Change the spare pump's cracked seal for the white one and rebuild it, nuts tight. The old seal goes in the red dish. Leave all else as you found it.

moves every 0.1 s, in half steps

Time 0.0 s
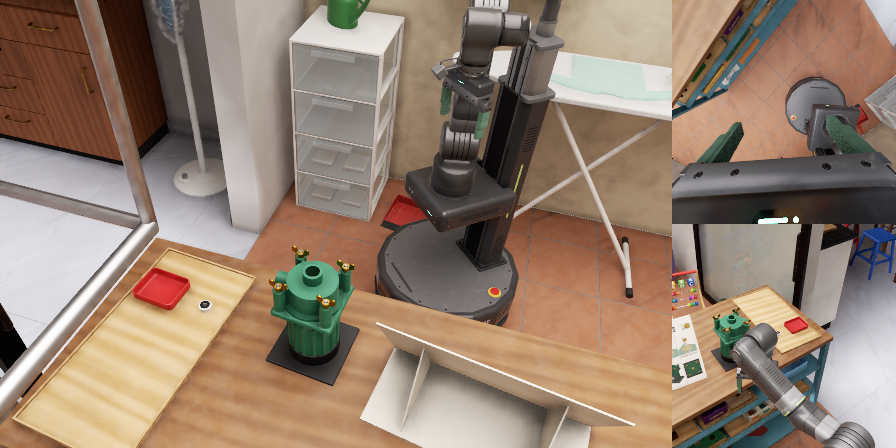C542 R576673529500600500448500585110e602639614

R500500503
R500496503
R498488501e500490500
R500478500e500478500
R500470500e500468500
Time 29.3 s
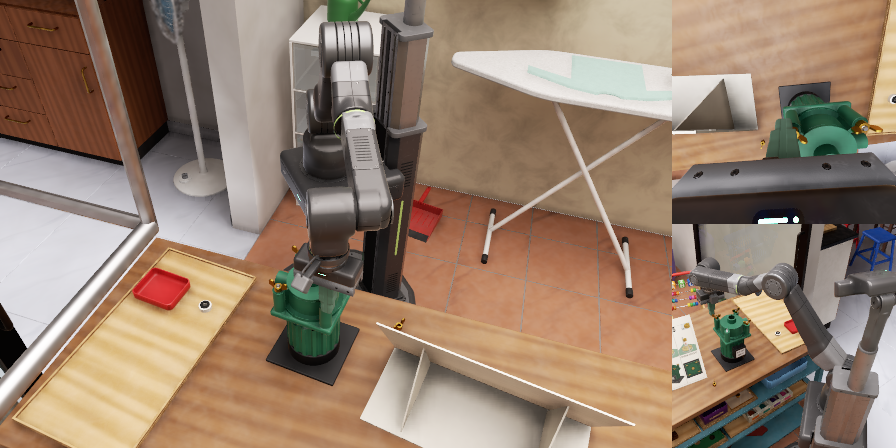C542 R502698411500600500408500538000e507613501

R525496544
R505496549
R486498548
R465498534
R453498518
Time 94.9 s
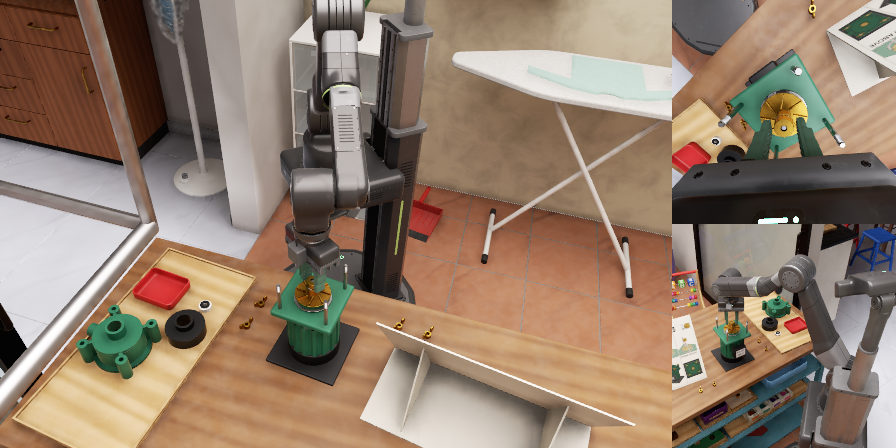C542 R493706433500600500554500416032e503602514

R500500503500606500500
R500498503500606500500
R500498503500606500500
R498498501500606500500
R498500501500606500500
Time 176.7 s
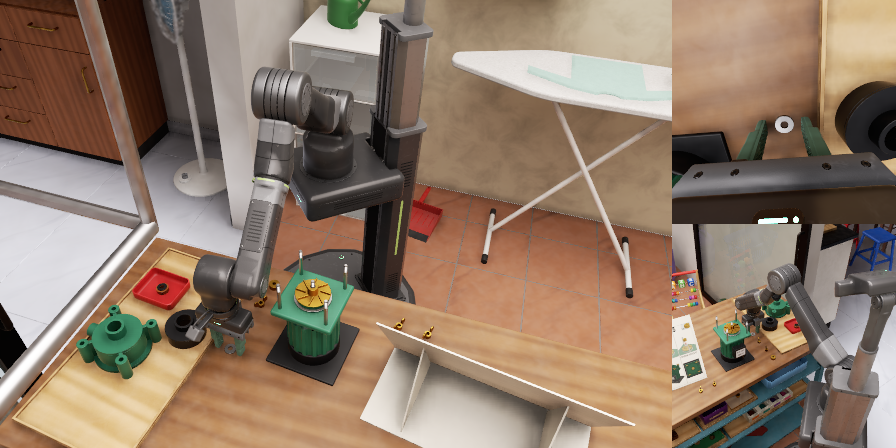C542 R447757430500600500407500538044e477632487

R500500503
R500498503500500500460
R501498502500500500460
R501498502500500500460
hold
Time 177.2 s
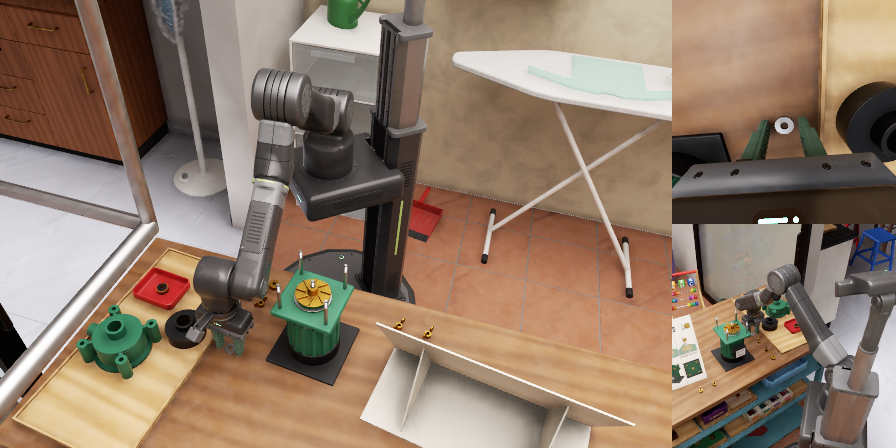C542 R447757430500600500407500538028e477632487

R501498502500500500462
hold
hold
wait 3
R500478503
R500456503
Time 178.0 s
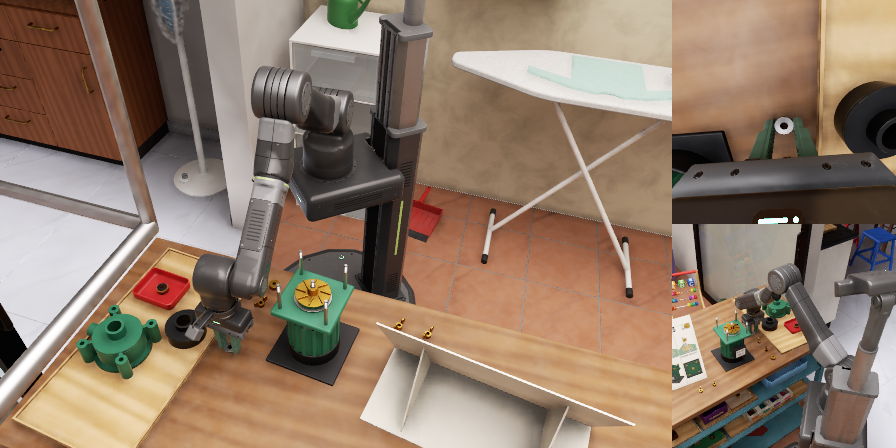C542 R447754429500600500407500538025e477631488

R501430504
R502412503
R501398502
R501394502
R504392502
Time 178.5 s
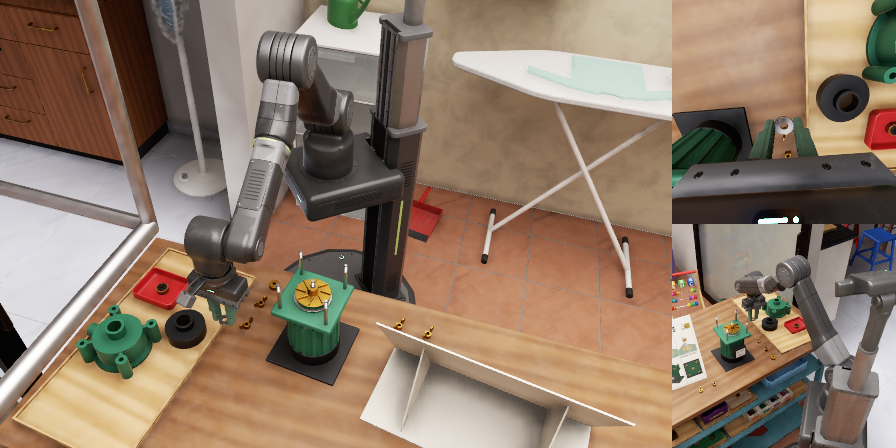C542 R447729430500600500407500538025e479618498

R507392502
R517394502
R531398504
R549406505
R566420508
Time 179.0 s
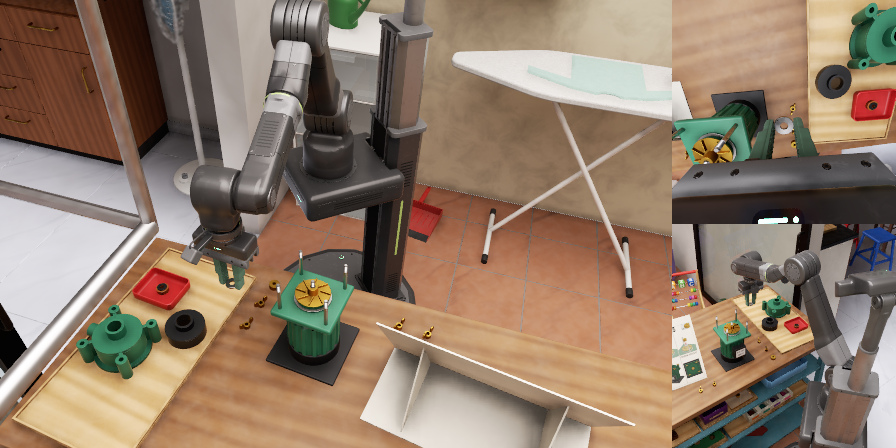C542 R453703430500600500407500538025e485607509

R587444509
R600466510
R606484510
R606494510
R597508509
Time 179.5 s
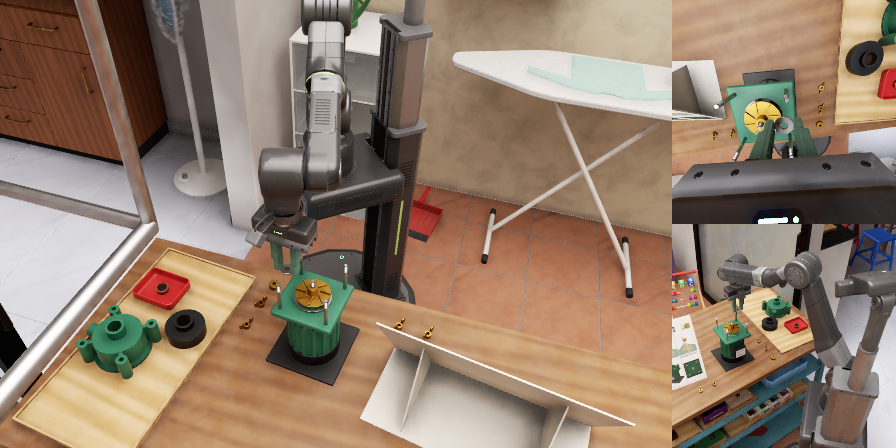C542 R483695432500600500407500538025e498601516

R583520507
R552528506
R521530504
R504520502
R500506503
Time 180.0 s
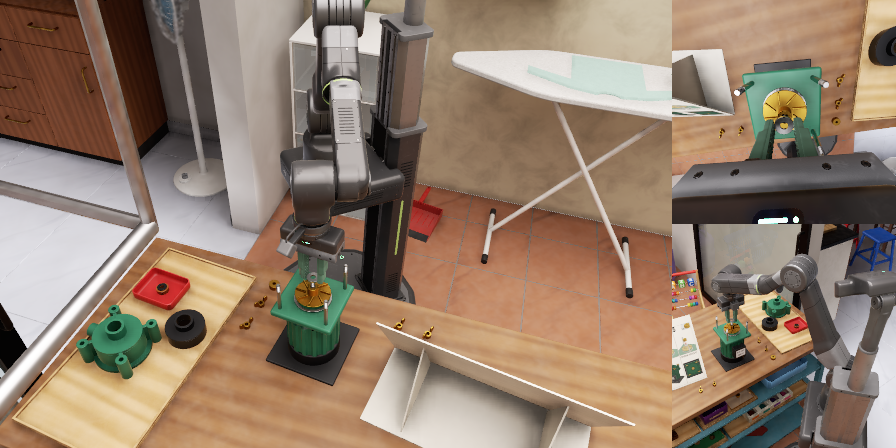C542 R493701433500600500407500538025e503601516

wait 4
R498500501
hold
hold
hold
R500502503
R500506503
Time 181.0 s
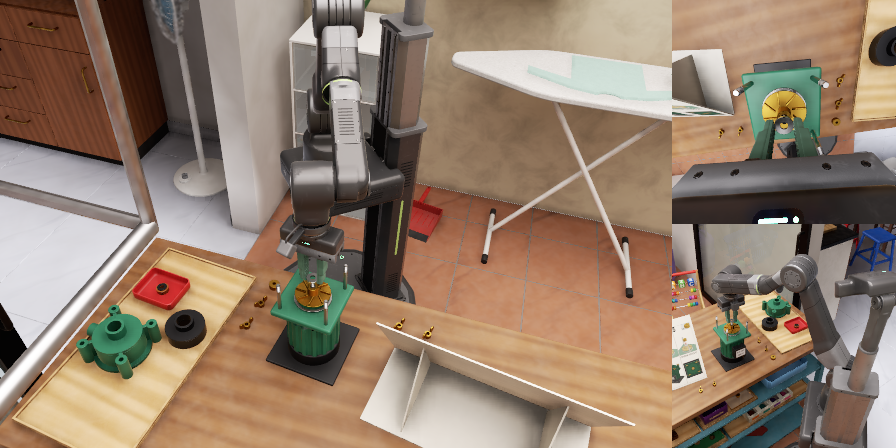C542 R493702433500600500407500538025e503601516

R500510503
R500512503
R500514503
R498514501
R498514501
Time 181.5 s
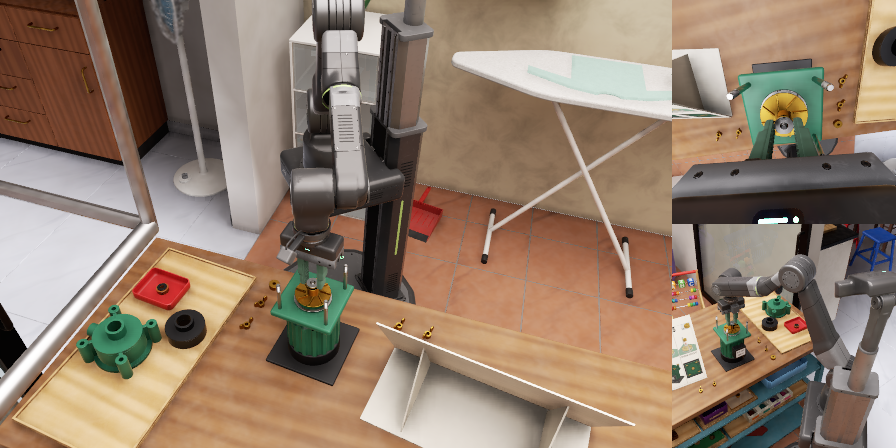C542 R493706433500600500407500538025e503602514

R500512503
R500506503
hold
hold
R501500502500500500516
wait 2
R500498503
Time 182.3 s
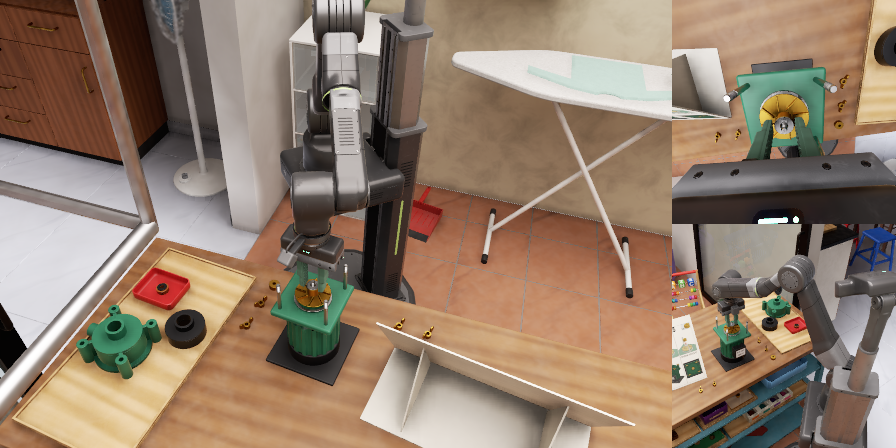C542 R493707433500600500407500538039e503603513

hold
R498498501
R498486501
R500462503
R492446516500500500503
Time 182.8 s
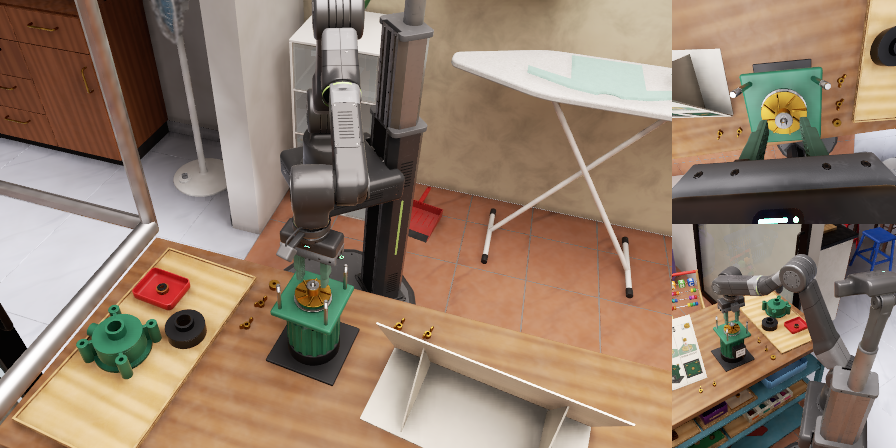C542 R493702434500600500407500538041e503602515

R478444537
R463458561
R451480582
R446496591
R443502593
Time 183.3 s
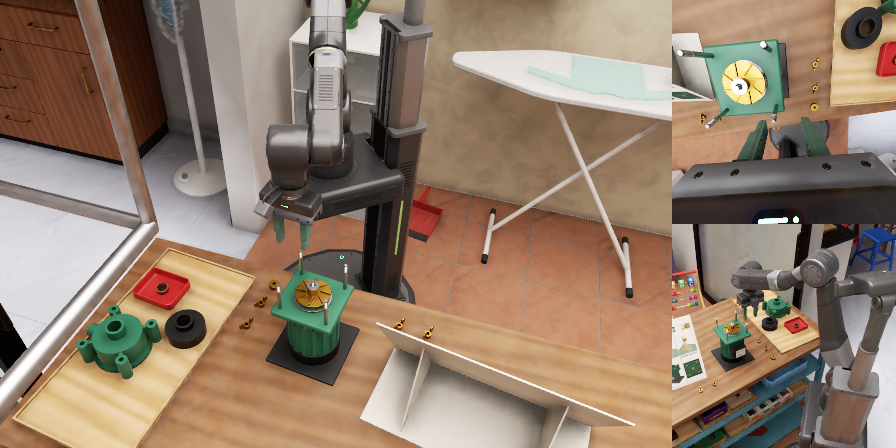C542 R480695453500600500407500538044e498593531

R446514591
R448532587
R455556574
R465578559
R474592542
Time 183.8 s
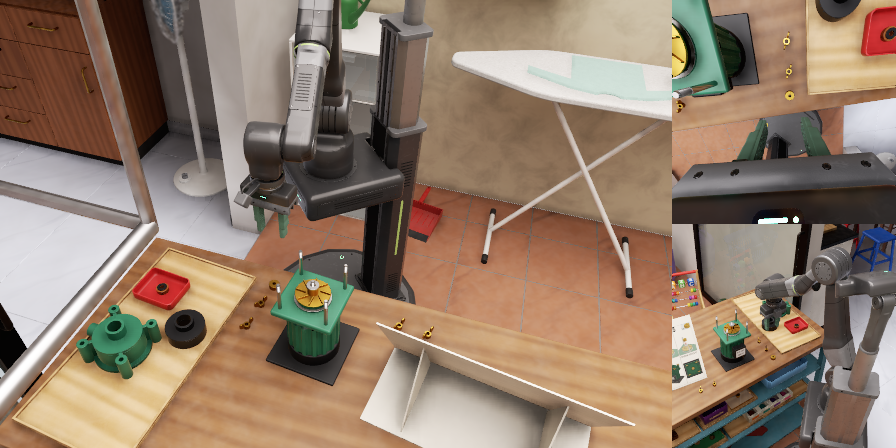C542 R468710473500600500407500538044e494590539

R483600528
R492604516498500501500
R498606507
R500602503
R498596501
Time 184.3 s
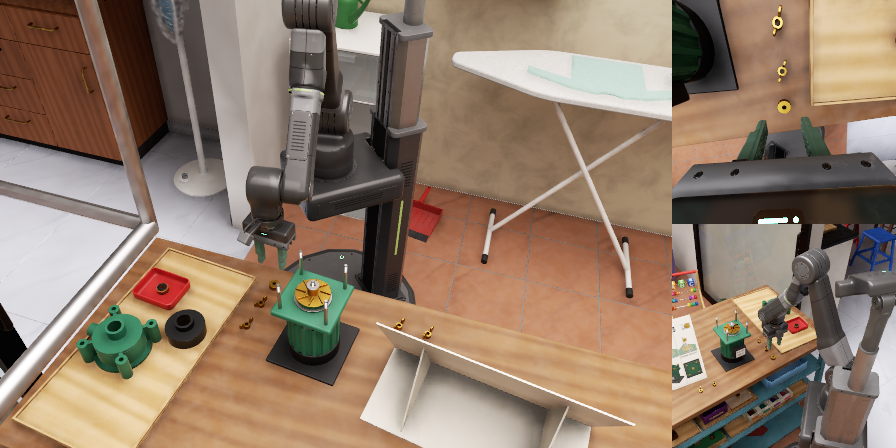C542 R467739476500600500407500538044e490599519

R500580503
R500556503
R500530503
R500510503
hold
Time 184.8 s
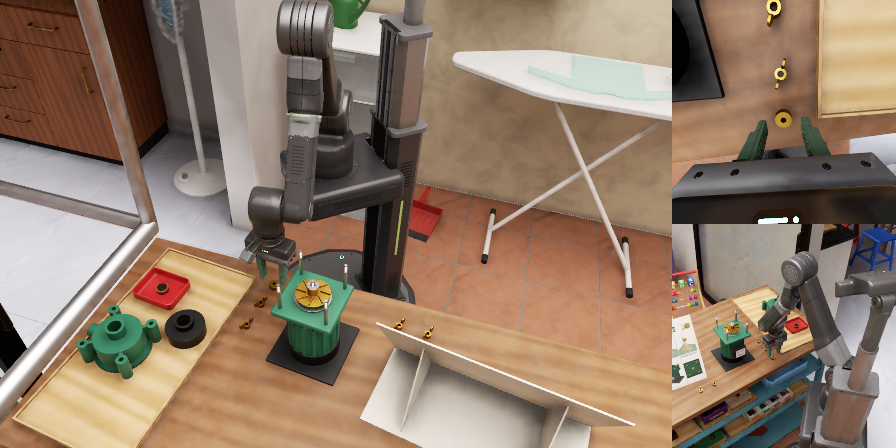C542 R467750476500600500407500538044e488607508

hold
R501514502
R501528502
R500530500
R501522502
R500512503
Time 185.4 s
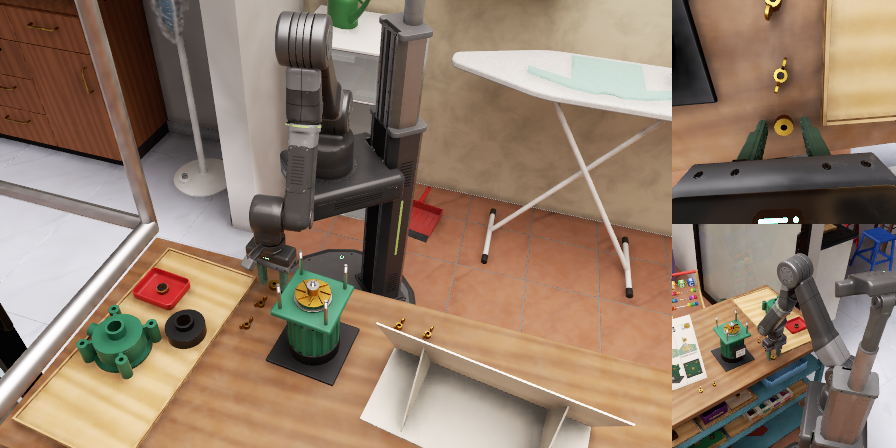C542 R467756476500600500407500538044e487612503

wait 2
R501498502500500500460
R501498502500500500460
R501498502500500500460
hold
R500500503500500500465
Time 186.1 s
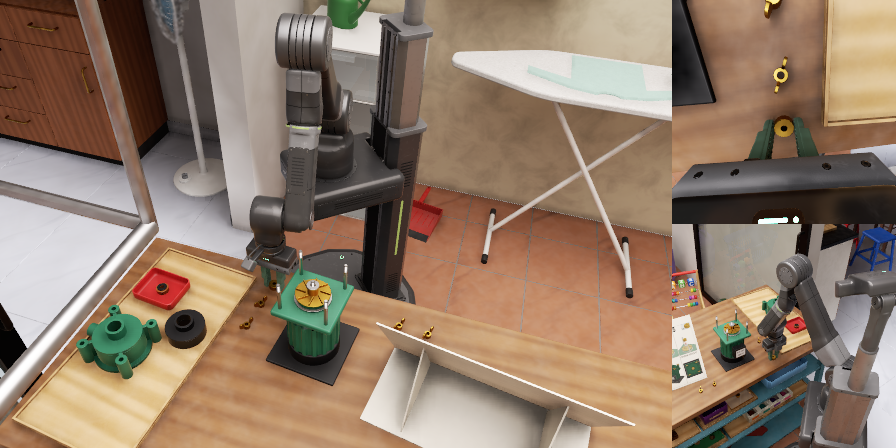C542 R467757476500600500407500538024e487612503

hold
hold
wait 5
R500480500
R500458500500498500500
R500434503500486500500
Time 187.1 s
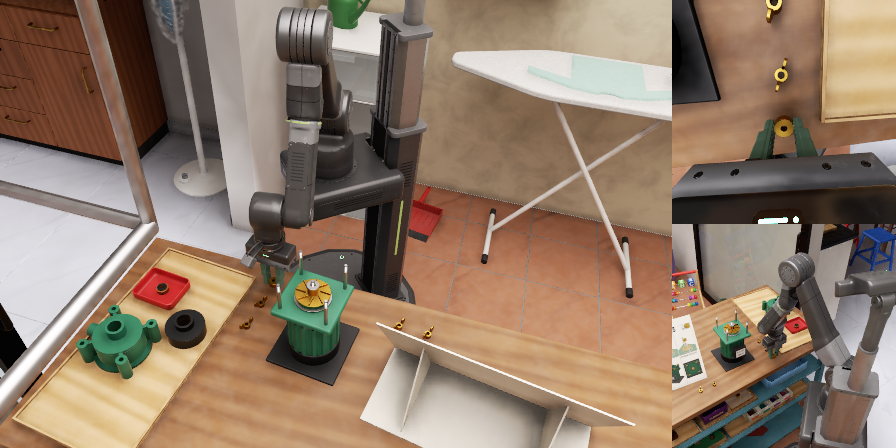C542 R467752476500600500407500537024e488609506

R500418503500472500500
R501406502500464500500
R501402502500464500500
R500400500500464500500
R500400497500464500500
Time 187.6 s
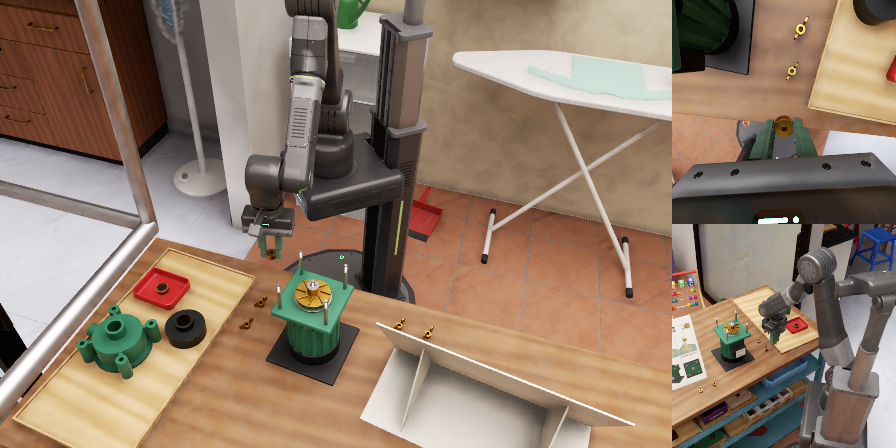C542 R467727476500600500400500506024e491595527

R507402492500464500500
R511404484500464500500
R518408471500464500500
R526416458500464500500
R535434443500464500500
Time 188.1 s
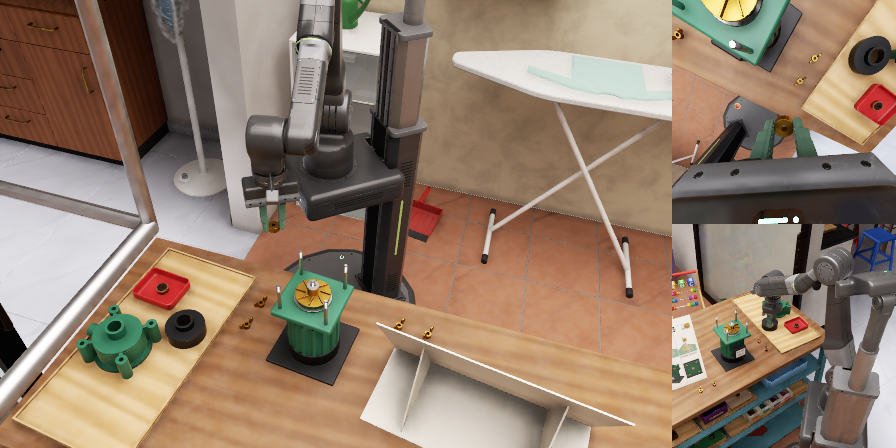C542 R471701469500600500404500471024e495589541

R543454430502464499500
R548474421500466500500
R550490417500466500500
R552496416499464498500
R551500419499464498500
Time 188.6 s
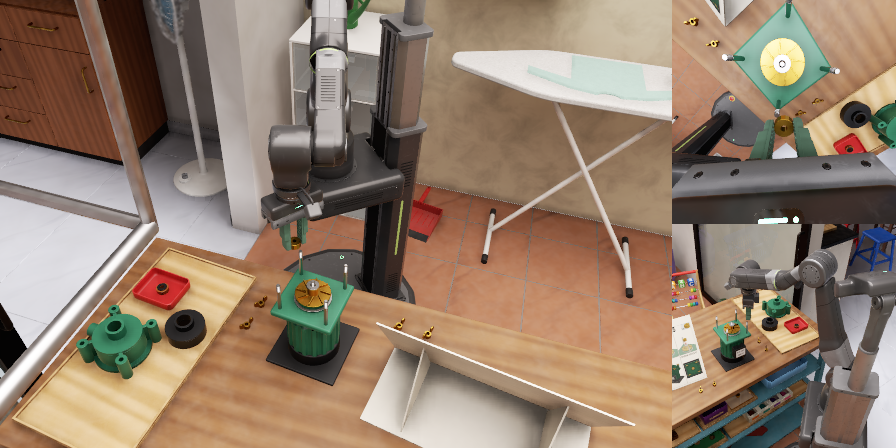C542 R484694447500600501420500440024e499594528

R544510429499464498500
R537522439497464500500
R522530463497464500500
R508528487500468500500
R500516500500480500500
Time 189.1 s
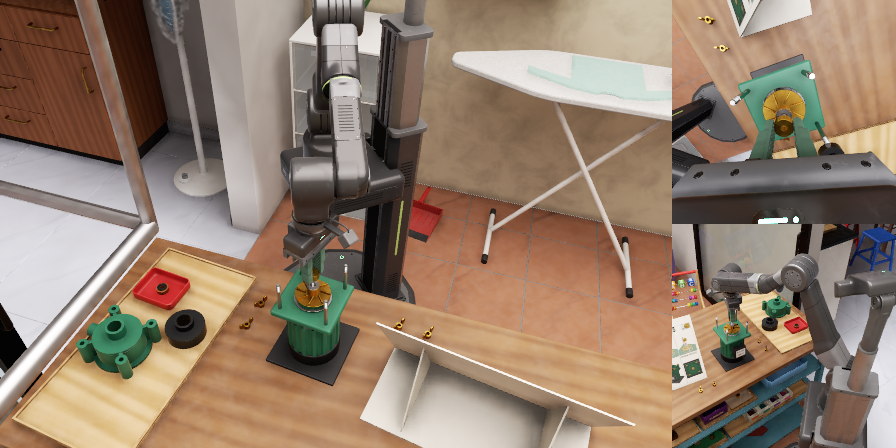C542 R493700433500600501444501417024e503601516

hold
hold
hold
R500502503
R500506503
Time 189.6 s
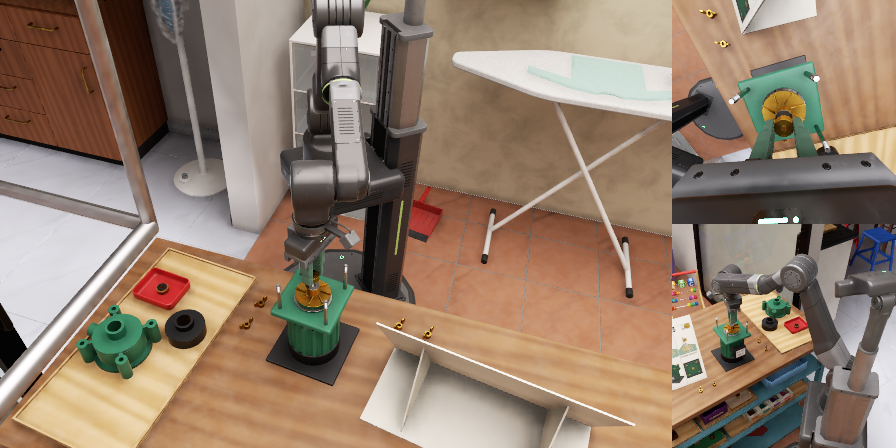C542 R493701433500600500447500415024e503601516

R500510503
R498512501
R498512501
R500512503
hold
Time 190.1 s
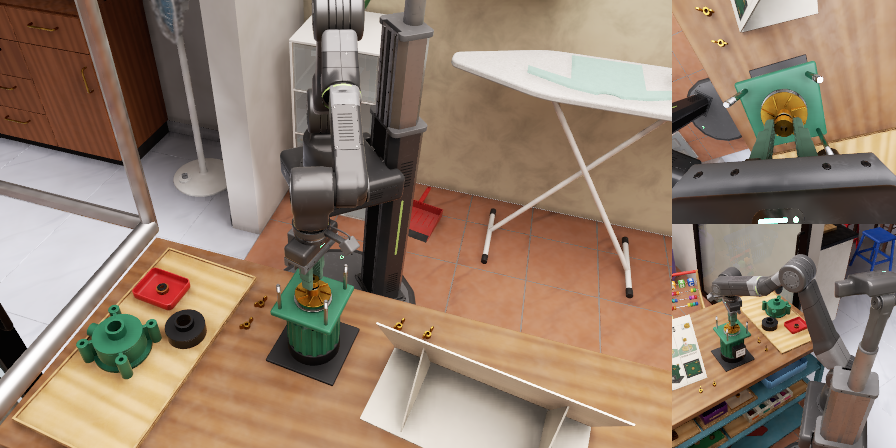C542 R493705433500600500447500415024e503602514

hold
R500502503500544500500
R500502503500586500500
R500502503500600500500
R500502503500602500500
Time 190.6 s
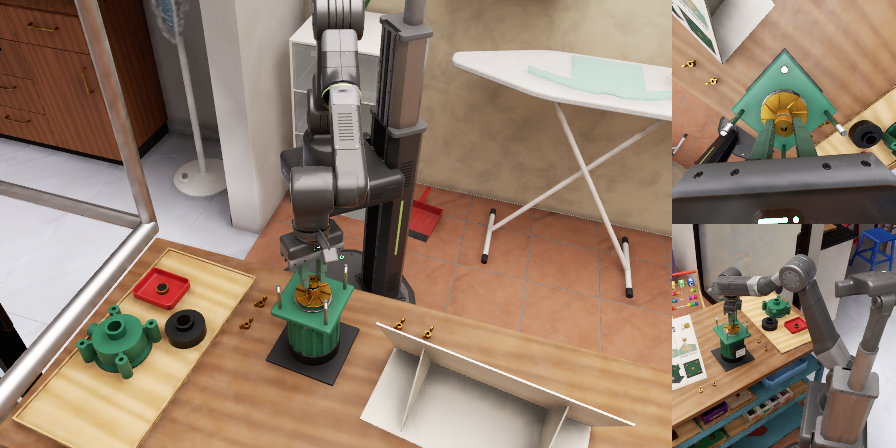C542 R493705433500600500408500461024e503602514

R500502503500602500500
R500502503500600500500
R500502503500600500500
R500502503500602500500
R500502503500602500500
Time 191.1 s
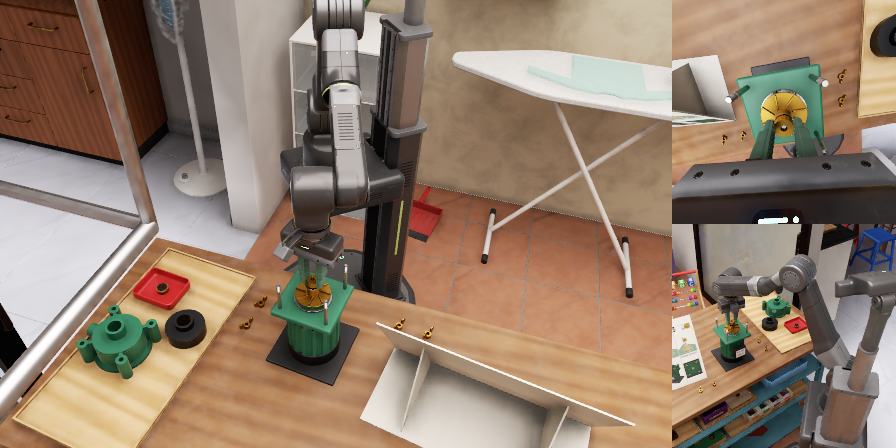C542 R493705433500600500416500554024e503602514

R500502503500602500500
R500502503500602500500
R500502503500602500500
R500502503500602500500
R500502503500602500500
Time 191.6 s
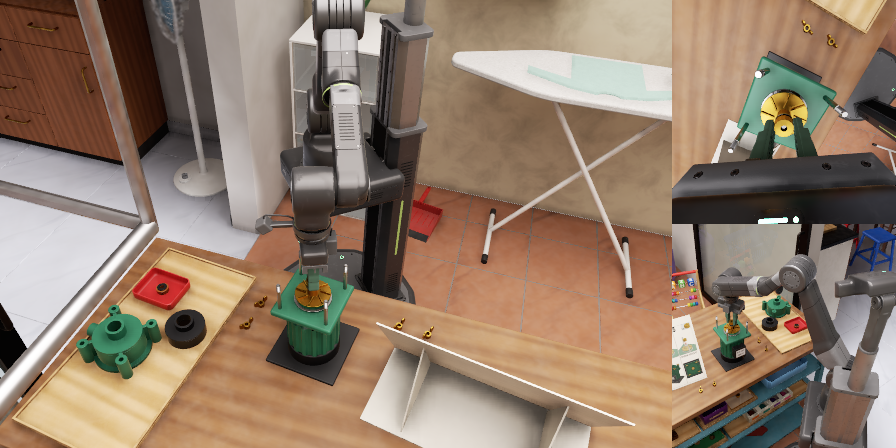C542 R493705433500600500497500600024e503602515

R500502503502600499500
R500502503502600499500
R500502503500602500500
R500502503500602500500
R500502503500602500500
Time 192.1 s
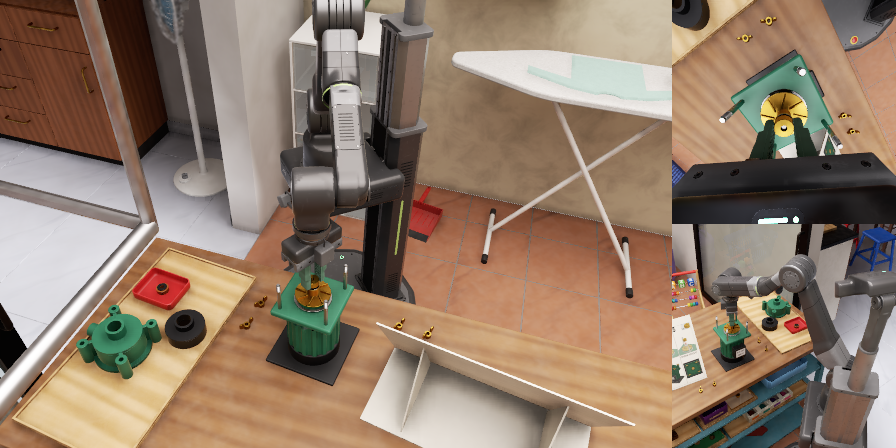C542 R493705433500600500580500560024e503602514

R500502503500594500510
R500502503500558500508
R500502503500522500500
hold
hold
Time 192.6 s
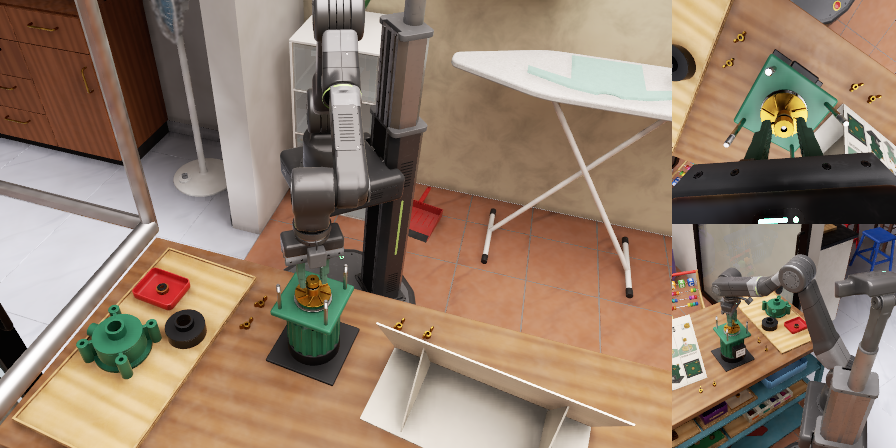C542 R493705433500600500596500528032e503602514

hold
R500498500500492500500
R500498500500456500500
R500498503500418500500
R500498503500402500500
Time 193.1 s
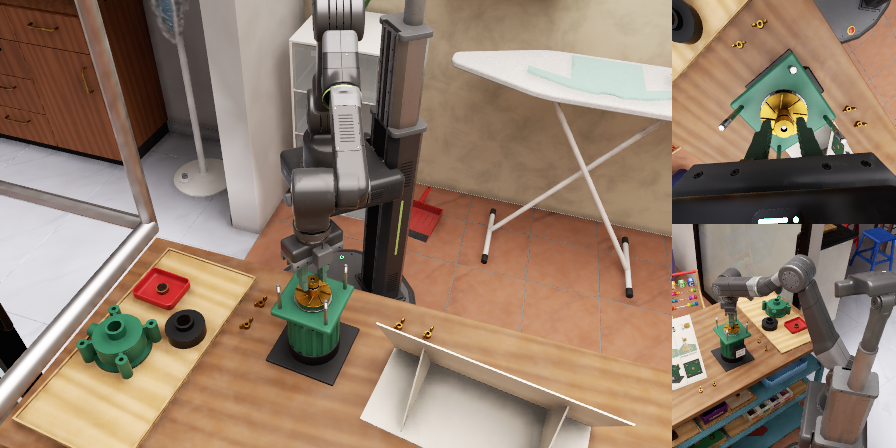C542 R493705433499600500576500565032e503602514

R500498503500400500500
R500498503500398500500
R498498501499398498500
R498500501500400500500
R500500503500400500500
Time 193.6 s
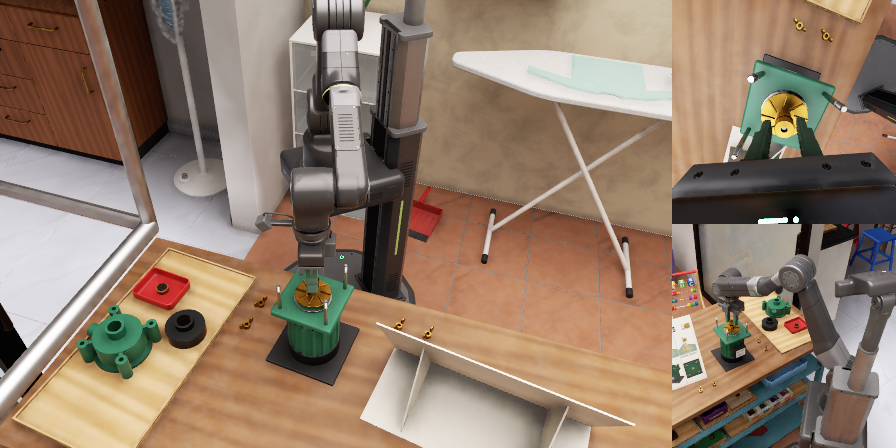C542 R493705433500600500489500599032e503602514

R501498502500398500500
R500498503500398500500
R500500503500400500500
R500498503500400500500
R498498501500398500500
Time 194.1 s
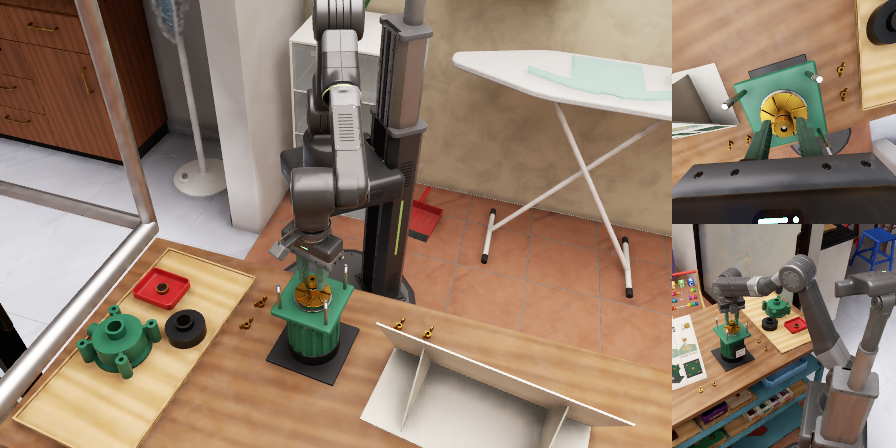C542 R493705433500600500411500546032e503602514

R500498500500398500500
R501500502500400500500
R500500503500400500500
R500498503500398500500
R500498503500398500500
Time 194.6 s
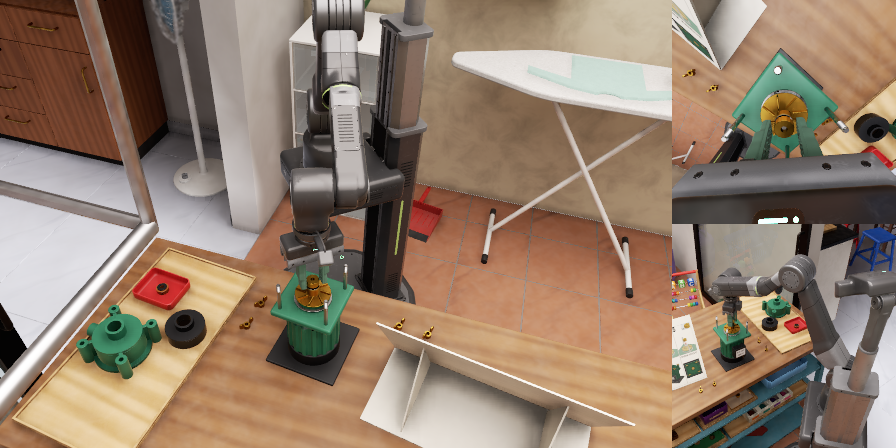C542 R493705433500600500412500452032e503602514

R500498503498400501500
R498498501498400501500
R498498501500398500500
R500500503500398500500
R501500502500400500500
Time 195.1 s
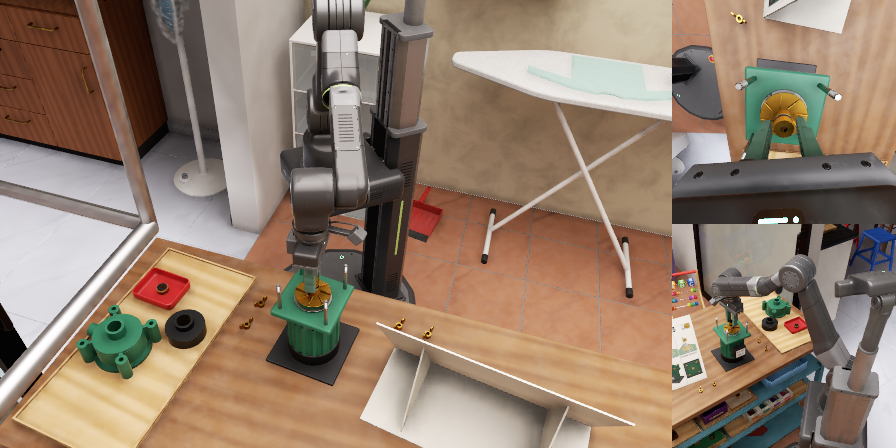C542 R493705433500600500490500400032e503602514

R501498502500400500500
R500498503500398500500
R500498503499398498500
R498498501499398498500
R498498501500400500500
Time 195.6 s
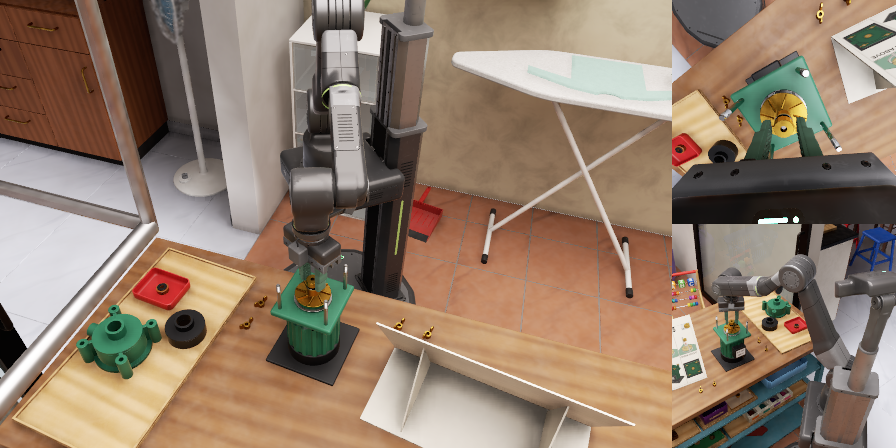C542 R493705433500600500577500437032e503602514

R500500503498400501500
R500500503498406501500
R500498503500442500500
R500498503500480500500
hold
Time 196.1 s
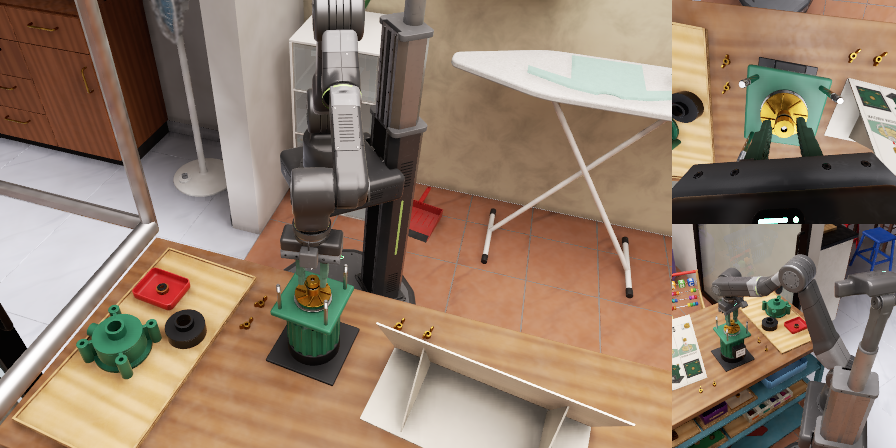C542 R493705433500600500599500487032e503602514

R500498500500502500468
hold
R500500503
hold
hold
hold
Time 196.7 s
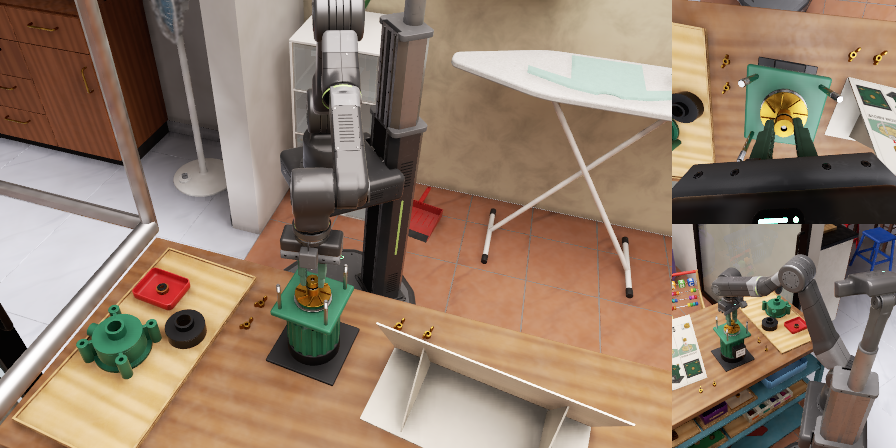C542 R493705433500600500599500486024e503602514

R500500503500542500500
R500500503500586500500
R500500503500600500500
R500500503500602500500
R500500503500602500500
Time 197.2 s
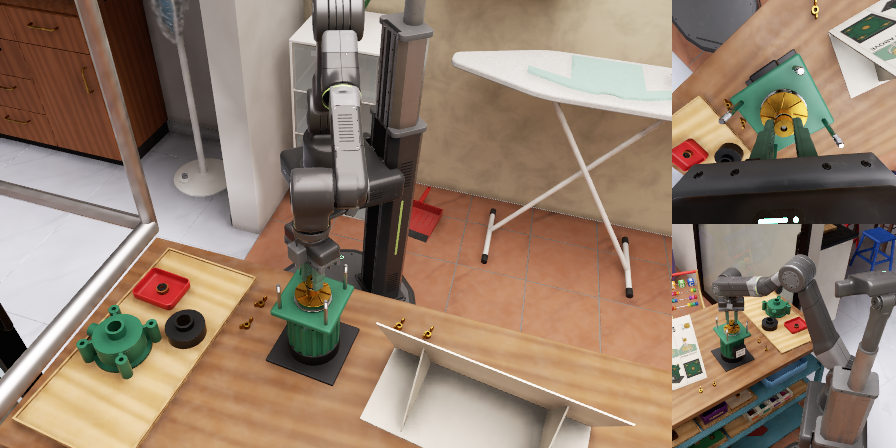C542 R493705433500600500558500418024e503602514

R501500502500600500500
R501500502500600500500
R501500502500602500500
R501500502500602500500
R501500502499600498500
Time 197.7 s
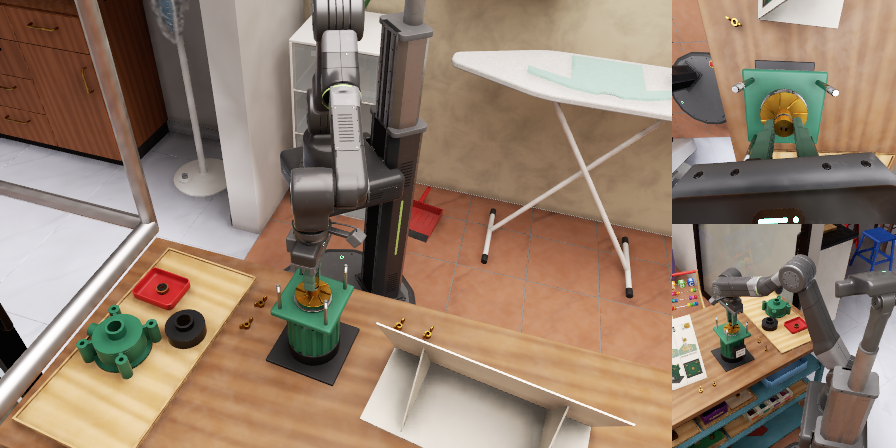C542 R492705433500600500465500406024e503602514

R501500502499600498500
R501500502500602500500
R501500502500602500500
R500500500500602500500
R500500500499602498500
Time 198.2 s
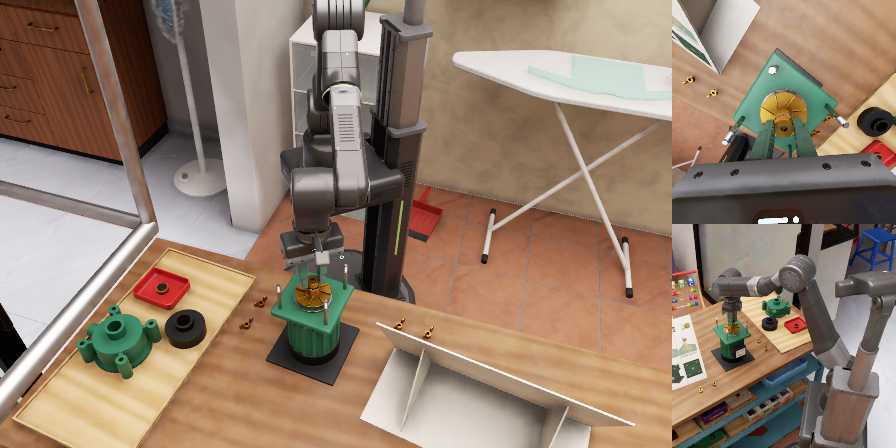C542 R493705433500600500403500477024e503602514

R500500500499600498500
R500500503500600500500
R500500503500602500500
R500500503500602500500
R500500503500602500500
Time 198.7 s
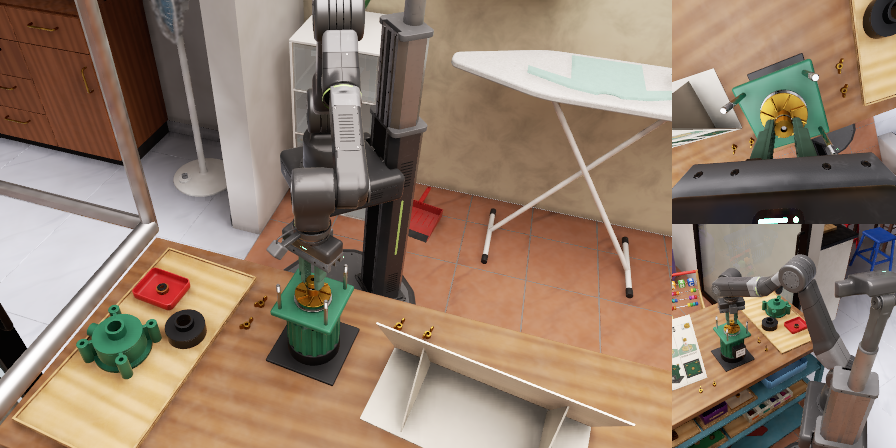C542 R493705433499600500426500568023e503602514

R500500503499600498500
R500500503500600500500
R500500503500602500500
R501500502499602498500
R501500502500602500500
